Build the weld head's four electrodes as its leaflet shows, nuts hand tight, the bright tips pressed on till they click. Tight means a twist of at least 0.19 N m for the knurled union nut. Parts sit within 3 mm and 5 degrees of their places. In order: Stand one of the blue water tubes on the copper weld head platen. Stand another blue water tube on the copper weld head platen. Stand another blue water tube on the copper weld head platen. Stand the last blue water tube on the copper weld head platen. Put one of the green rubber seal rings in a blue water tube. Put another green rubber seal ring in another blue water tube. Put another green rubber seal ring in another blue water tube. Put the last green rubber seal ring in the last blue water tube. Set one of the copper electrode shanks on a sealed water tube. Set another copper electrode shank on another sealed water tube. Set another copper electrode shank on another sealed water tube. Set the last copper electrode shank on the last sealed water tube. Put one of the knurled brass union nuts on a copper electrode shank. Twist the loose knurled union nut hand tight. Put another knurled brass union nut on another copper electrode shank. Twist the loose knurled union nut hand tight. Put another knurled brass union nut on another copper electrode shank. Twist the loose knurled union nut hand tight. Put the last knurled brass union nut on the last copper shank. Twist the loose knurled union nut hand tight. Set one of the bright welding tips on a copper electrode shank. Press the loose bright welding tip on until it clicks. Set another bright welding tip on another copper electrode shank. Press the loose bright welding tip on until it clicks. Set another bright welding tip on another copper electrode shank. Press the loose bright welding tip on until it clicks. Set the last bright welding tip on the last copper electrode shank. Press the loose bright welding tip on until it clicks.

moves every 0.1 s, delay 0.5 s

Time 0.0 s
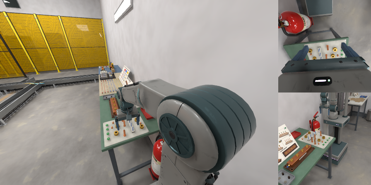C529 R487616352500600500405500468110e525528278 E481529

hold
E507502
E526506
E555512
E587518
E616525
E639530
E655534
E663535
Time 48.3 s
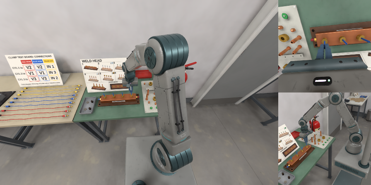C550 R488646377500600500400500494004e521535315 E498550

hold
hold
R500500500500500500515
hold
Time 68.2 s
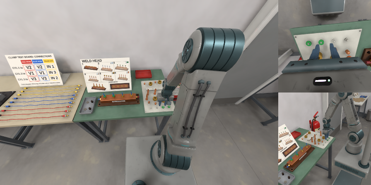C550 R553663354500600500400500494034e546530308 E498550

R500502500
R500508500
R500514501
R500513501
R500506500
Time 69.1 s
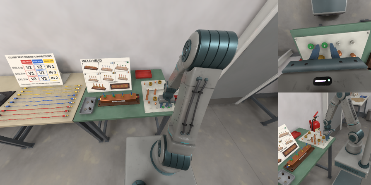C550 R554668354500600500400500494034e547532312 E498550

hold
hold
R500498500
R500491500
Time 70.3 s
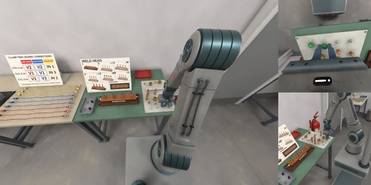C550 R552662355500600501400500494021e544529306 E498550

R447485513
R447487514
R446488514
R446488514
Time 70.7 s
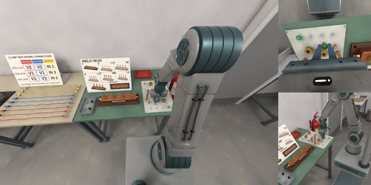C550 R533652360500600500400500494021e537527302 E498550

R446489513
R446491514
R446493514
R449496513e481513518
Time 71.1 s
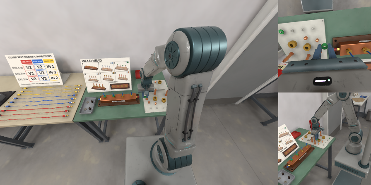C550 R513647365500600500400500494021e532528304 E498550

R455500511
R469504508
R482506504
R493504501
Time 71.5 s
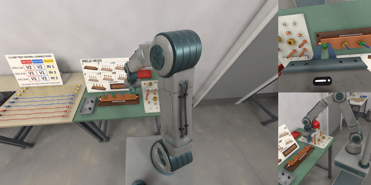C550 R490642371500600500400500494021e523531309 E498550

hold
hold
R501500500
hold
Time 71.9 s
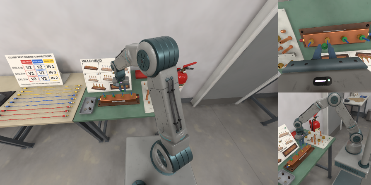C550 R471642376500600500400500494021e515538316 E498550

R500502500
R500506501
R500509501
R501509500
R501507500
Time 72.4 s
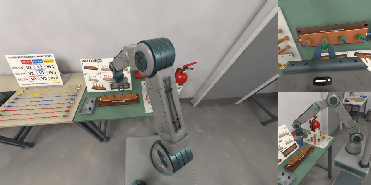C550 R469643376500600500400500494021e514538316 E498550

R500506500
R500504500
hold
hold
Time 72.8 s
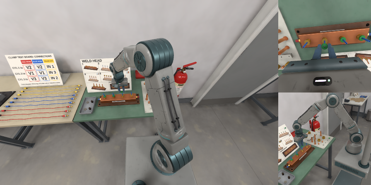C550 R469646376500600500400500494021e514539318 E498550

R500509500
R500518500
R500519500
R500513500
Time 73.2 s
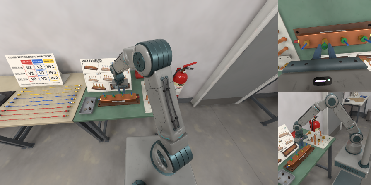C550 R469648376500600500400500494021e513539318 E498550

R500507500
R500504500500500500513
hold
hold
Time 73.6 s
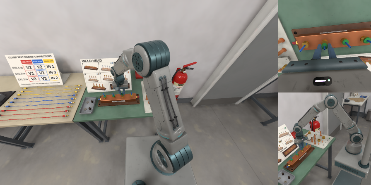C550 R469653376500600500400500494021e512541321 E498550

hold
R500498500
R500491500
R500482500
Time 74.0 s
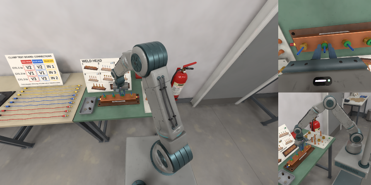C550 R469655376500600500400500494034e511542322 E498550

R501472500
R504467499
R516474496
R531486494
R544496491
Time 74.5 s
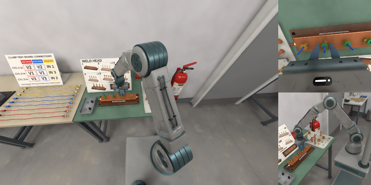C550 R469654376500600500400500494034e512542321 E498550

R551502490
R554505488
R554507489
R554508489
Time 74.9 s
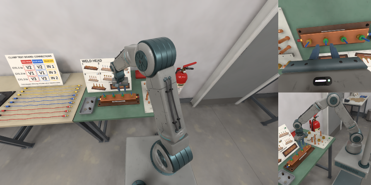C550 R474642375500600500400500494034e518535314 E498550

R553509489
R553510488
R553511488
R553512489
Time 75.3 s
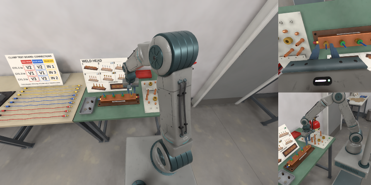C550 R492642371500600500400500494034e525531309 E498550

R553513489
R553514489
R552515489
R551516489
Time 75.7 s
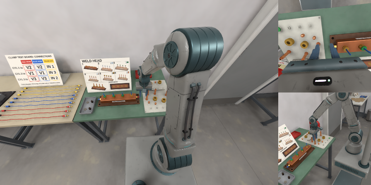C550 R515646366500600500400500494034e533528304 E498550

R550517489
R546518490
R540519492
R526516495
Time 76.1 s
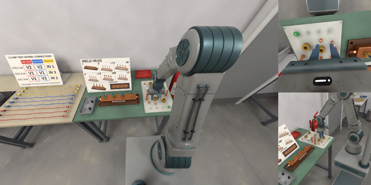C550 R538652361500600500400500494034e540527303 E498550

R514512497
R505506499
R501502500
hold
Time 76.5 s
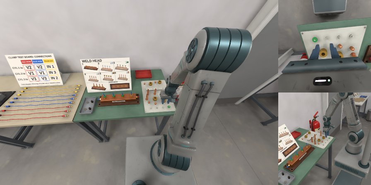C550 R559659357500600500400500494034e548529306 E498550

hold
R500508500
R500515500
R500513500
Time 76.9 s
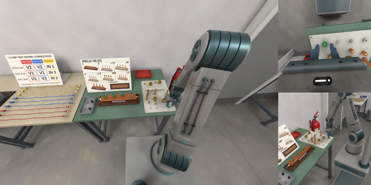C550 R567665355500600500400500494034e553532310 E498550

R500505500
R500501499
hold
R500500500500500500466
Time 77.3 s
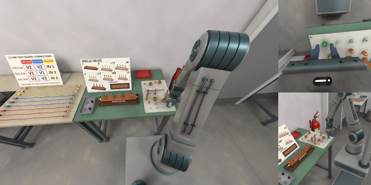C550 R567666355500600500400500494034e553532311 E498550

R500500500
hold
hold
R500496500
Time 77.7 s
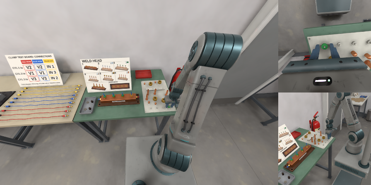C550 R567669355500600500400500494034e554534314 E498550

R500489500
R495482501
R486478504
R474477508
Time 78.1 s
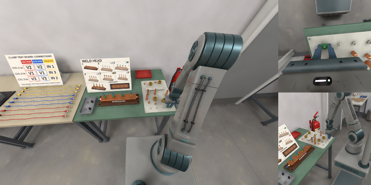C550 R567669355500600500400500494021e554534314 E498550

R462477511
R455479512
R452481513
R451483514
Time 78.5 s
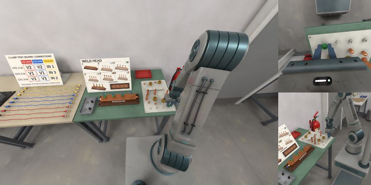C550 R564663356500600501400500494021e551531309 E498550

R451484514
R451485513
R451486513
R450487514
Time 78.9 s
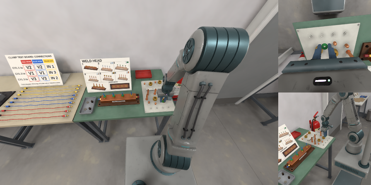C550 R546653361501600500400501494021e543528304 E498550

R450488514
R450490514
R450491514
R451493514
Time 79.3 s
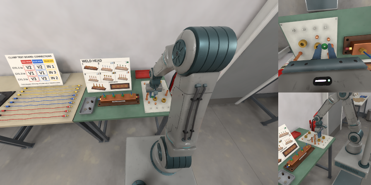C550 R528648366500600500400500494021e537528303 E498550

R456497512
R466501509
R479505506
R490505503
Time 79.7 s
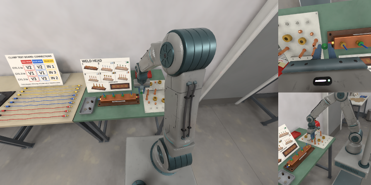C550 R504642373500600500400500494021e529530308 E498550

R497503501
hold
hold
R501504500
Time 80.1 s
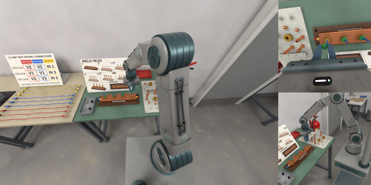C550 R489642377500600500400500494021e523534313 E498550

R501508500
R501509500
R500508500
R500507500
R500505500
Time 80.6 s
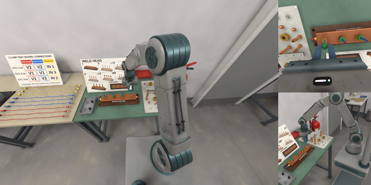C550 R488643377500600500400500494021e522534314 E498550

hold
R500501500
hold
hold
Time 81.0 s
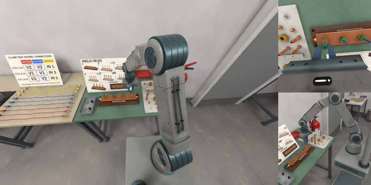C550 R488646377500600500400500494021e522535315 E498550

R500509500
R500518500
R500519500
R501513500
